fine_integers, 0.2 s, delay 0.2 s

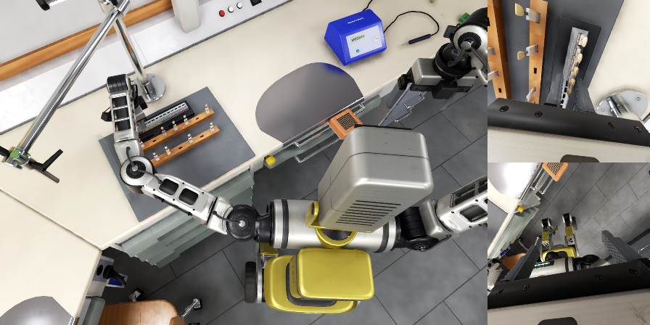R 295 -172 427, 0 0 -100, 0 -100 0, 110. L 432 597 70, 0 0 -100, 83 56 0, 20. Base. Camera -135 212 1033, 40 1 -92, 3 -100 0
29512,-17179,42666,-31415,5,-3,11000,43162,59685,6956,-14760,-27725,-15,1981,0,0,0

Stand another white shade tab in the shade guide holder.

29503,-17190,42667,-31413,4,-4,11000,43178,58328,13173,-14768,-27724,-4,1981,-2,-3,1
